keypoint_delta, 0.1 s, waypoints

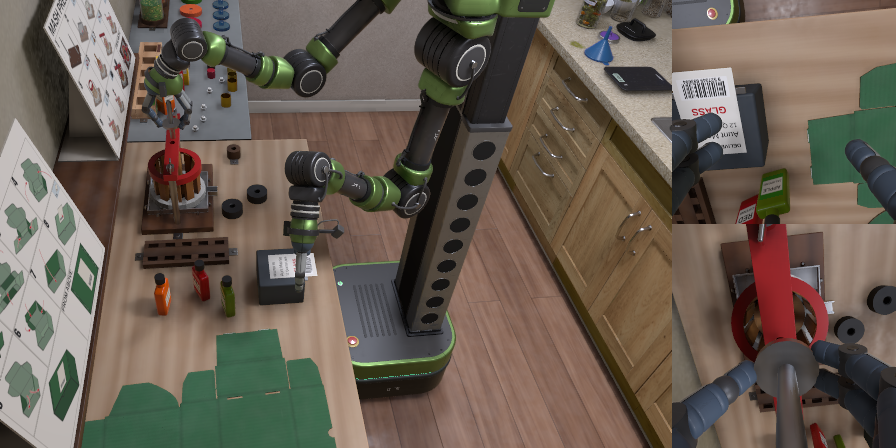R -344 903 1270, 3 100 1, 99 -3 14, 38, tips 0 -27 145, 12 28 146, -12 28 147. L 10 993 883, 0 100 0, -2 0 -100, 90, tips 0 54 146, 12 -53 147, -12 -52 146. Base. Camera 1170, 6 69 72, 100 -9 0

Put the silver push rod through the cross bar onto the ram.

R498503499512499500485500496t500513497i500487497m500487497 L500500501499500493499501502t500500500i500500500m500499500 B500500500
